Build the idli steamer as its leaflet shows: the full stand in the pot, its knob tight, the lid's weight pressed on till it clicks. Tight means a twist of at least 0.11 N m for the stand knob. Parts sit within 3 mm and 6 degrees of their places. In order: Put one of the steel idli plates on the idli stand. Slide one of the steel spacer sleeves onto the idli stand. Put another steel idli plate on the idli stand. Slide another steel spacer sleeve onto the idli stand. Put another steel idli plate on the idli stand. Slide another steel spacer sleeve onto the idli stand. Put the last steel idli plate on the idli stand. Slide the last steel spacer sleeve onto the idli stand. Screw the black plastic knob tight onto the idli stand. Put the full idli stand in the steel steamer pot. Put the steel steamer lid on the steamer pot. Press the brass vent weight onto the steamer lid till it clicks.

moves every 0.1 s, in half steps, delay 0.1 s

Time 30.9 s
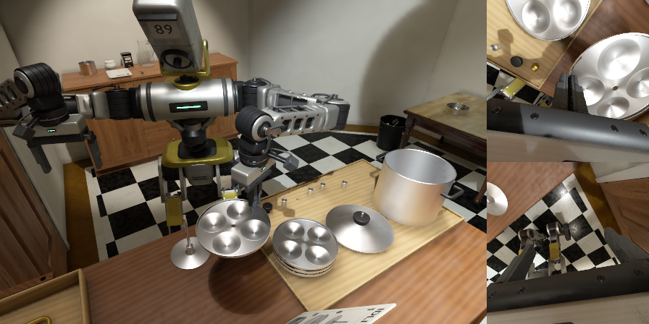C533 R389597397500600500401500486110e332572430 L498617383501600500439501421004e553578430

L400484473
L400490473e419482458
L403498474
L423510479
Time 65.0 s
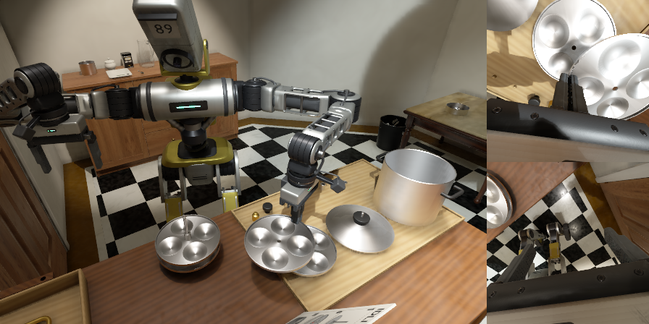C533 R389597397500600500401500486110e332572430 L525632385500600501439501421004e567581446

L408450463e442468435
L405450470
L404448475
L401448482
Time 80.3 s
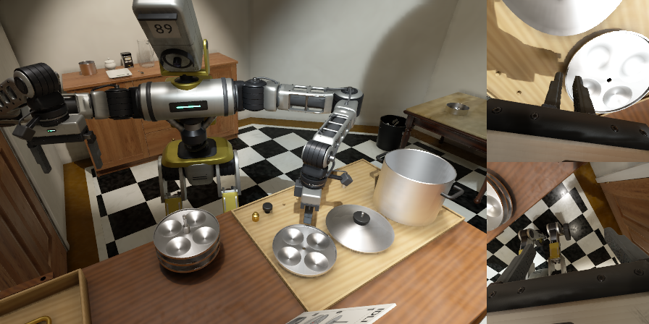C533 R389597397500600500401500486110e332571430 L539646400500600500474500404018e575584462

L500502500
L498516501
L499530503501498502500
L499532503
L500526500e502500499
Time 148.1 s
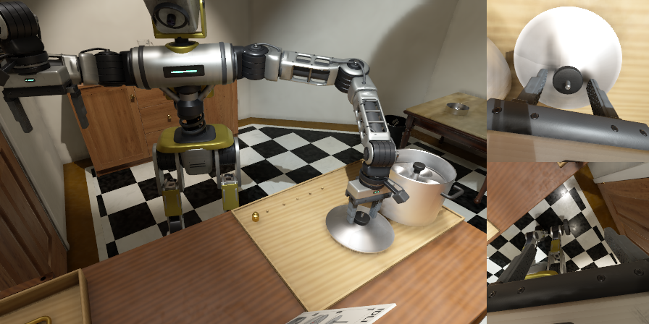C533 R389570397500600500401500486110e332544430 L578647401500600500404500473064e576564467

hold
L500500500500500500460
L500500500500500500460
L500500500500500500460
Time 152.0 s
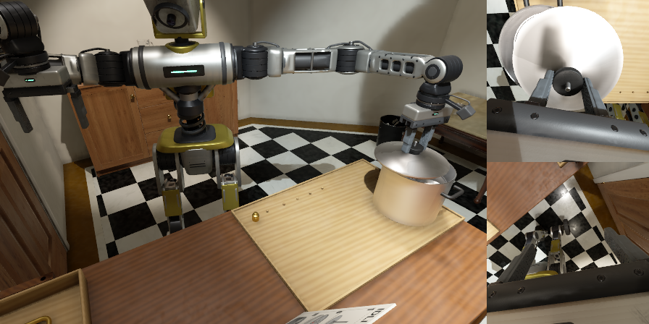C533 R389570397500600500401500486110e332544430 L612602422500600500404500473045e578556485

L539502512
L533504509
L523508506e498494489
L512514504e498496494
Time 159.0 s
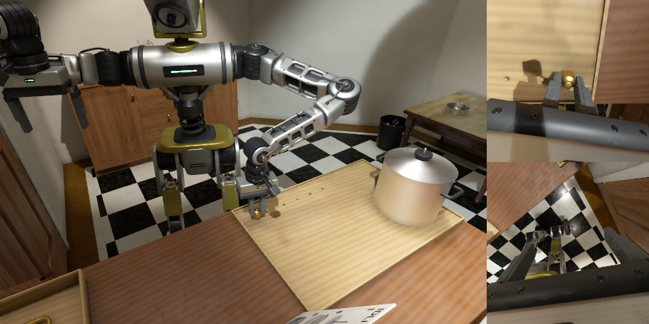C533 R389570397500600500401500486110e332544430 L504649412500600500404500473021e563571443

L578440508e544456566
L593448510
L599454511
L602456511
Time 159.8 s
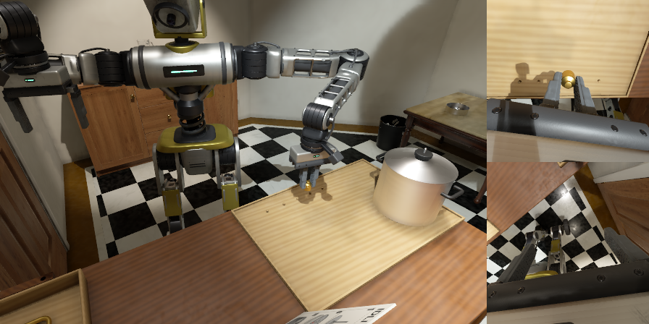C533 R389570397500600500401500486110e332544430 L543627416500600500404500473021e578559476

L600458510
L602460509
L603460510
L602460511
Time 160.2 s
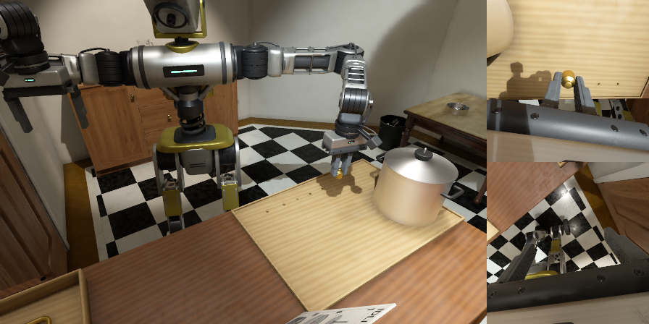C533 R389570397500600500401500486110e332544430 L564619419500600500404500473021e578557488

L602458511
L602458511
L602460511
L600460510
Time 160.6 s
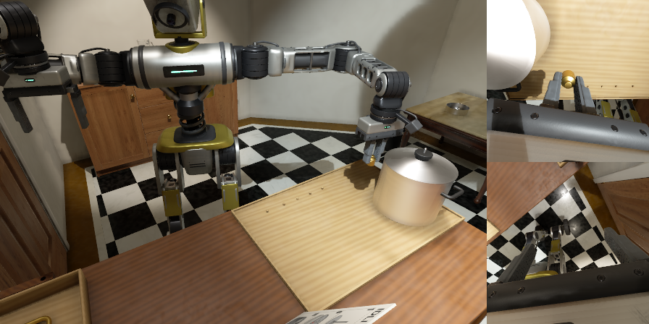C533 R389570397500600500401500486110e332544430 L586610421499600500404499473021e578557493

L602460509
L602458509
L600460510
L592464508
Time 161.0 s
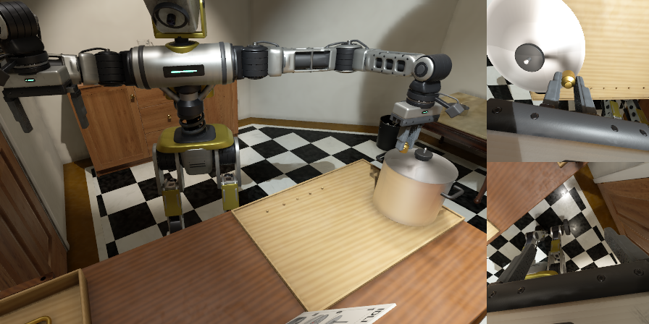C533 R389570397500600500401500486110e332544430 L605602423499600500404499473021e578556489

L577470507e498484458
L548480504e496484469
L522490500
hold
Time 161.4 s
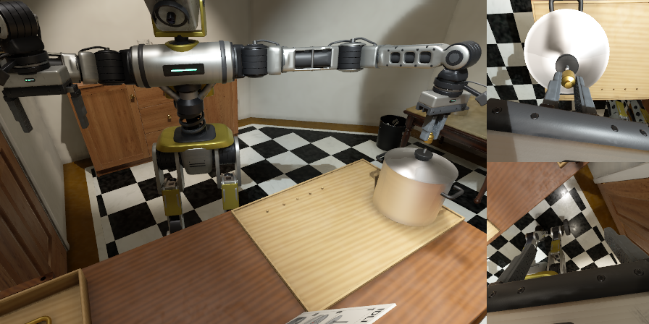C533 R389570397500600500401500486110e332543430 L622595425499600500404499473021e578553481

hold
hold
L500514500
L500526500
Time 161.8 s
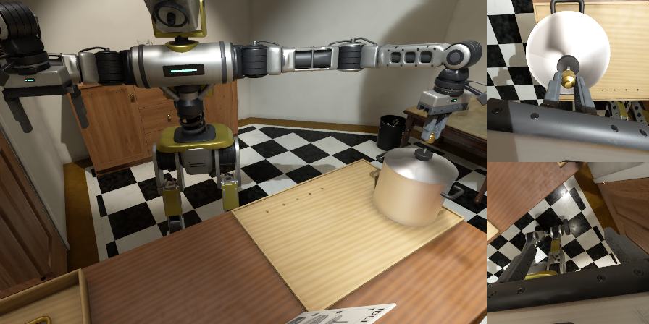C533 R389570397500600500401500486110e332544430 L622595425500600500404500473021e578553481

L500528500
L500520500
L500516500
L500514500
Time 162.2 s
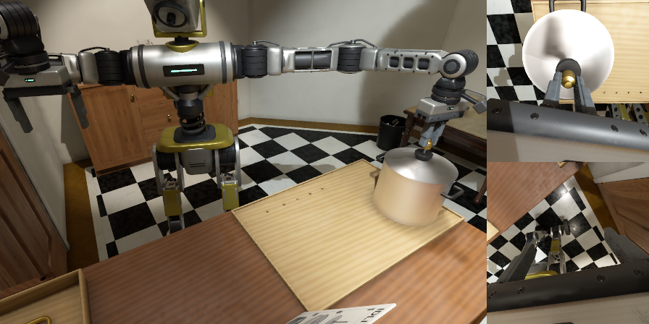C533 R389570397500600500401500486110e332544430 L622601425500600500404500473021e578554482

hold
hold
hold
L500506500
L500512500
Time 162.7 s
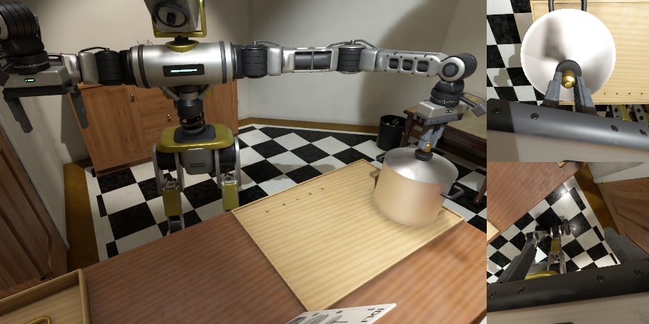C533 R389570397500600500401500486110e332544430 L622602425500600500404500473021e578555482

L500516500
L500516500
hold
hold
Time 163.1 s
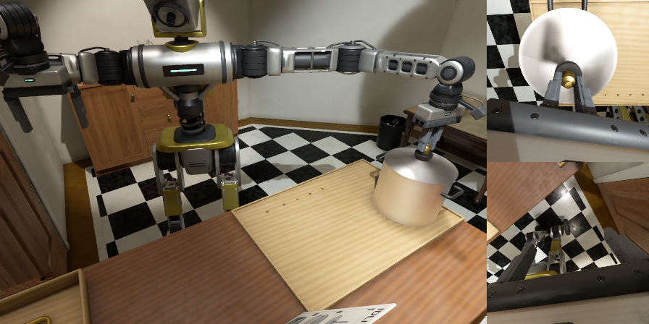C533 R389570397500600500401500486110e332544430 L622604425500600500404500473021e578555482

L500506500
L500502500
L500496500
L500492500
hold
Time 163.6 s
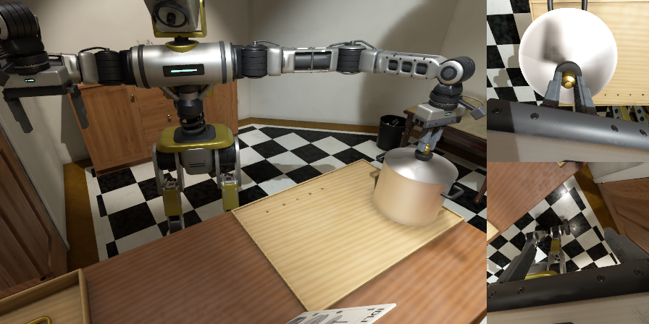C533 R389570397500600500401500486110e332544430 L622604425500600500404500473021e578555482

hold
hold
hold
L500502500
L500506500500500500524
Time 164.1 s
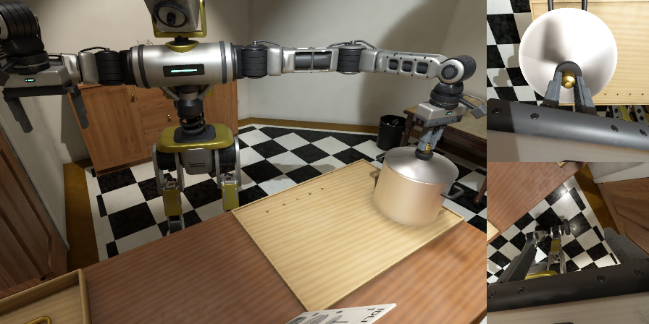C533 R390570397500600500401500486110e332544430 L622604425500600500404500473021e578555482

hold
hold
hold
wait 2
L500466500
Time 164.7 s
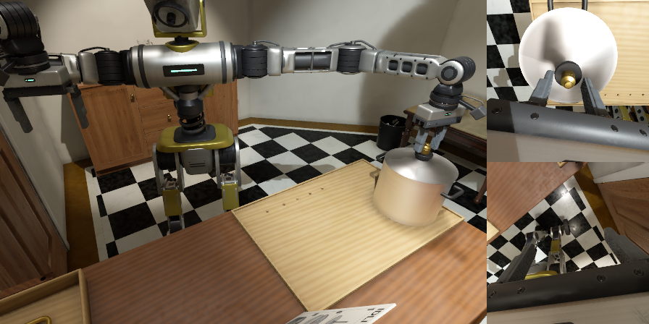C533 R389570397500600500401500486110e332544430 L622604425500600500404500473045e578555482

L496432501
L475422512
L452434525
L440456533
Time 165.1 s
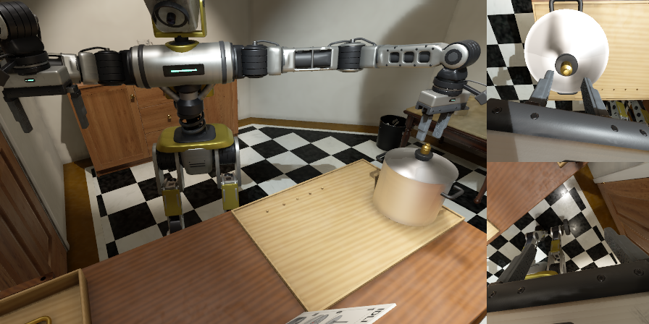C533 R389570397500600500401500486110e332544430 L620593426500600500404500473045e578554483

L442478532
L461494521
hold
hold
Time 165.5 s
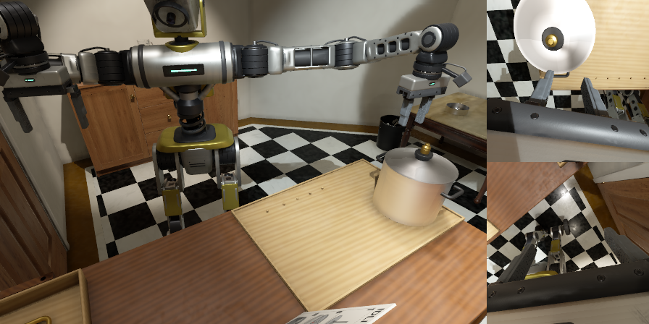C533 R389570397500600500401500486110e332544430 L609587432501600500404501473045e578555493

hold
hold
hold
L500500500
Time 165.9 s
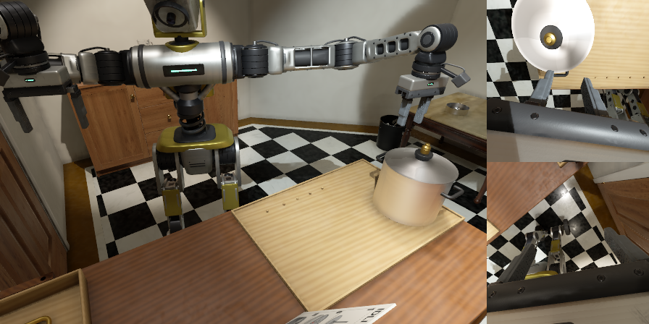C533 R389570397500600500401500486110e332544430 L609587432500600500404500473045e578555493

hold
hold
hold
hold
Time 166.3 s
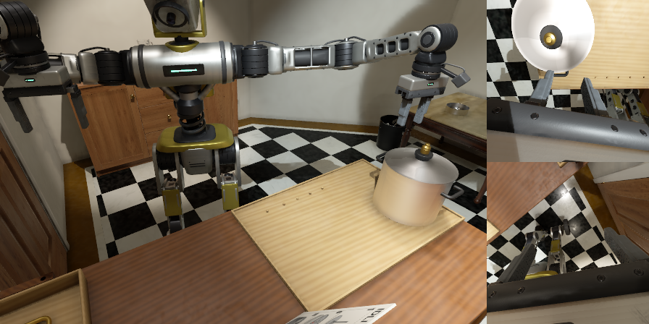C533 R389570397500600500401500486110e332544430 L609587432500600500404500473045e578555493

hold
hold
hold
hold
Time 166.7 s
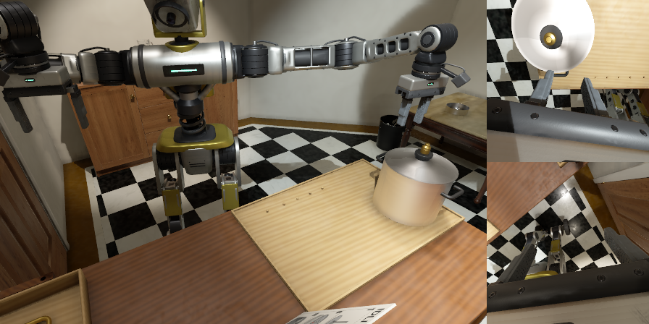C533 R389570397500600500401500486110e332544430 L609587432500600500404500473045e578555493

done
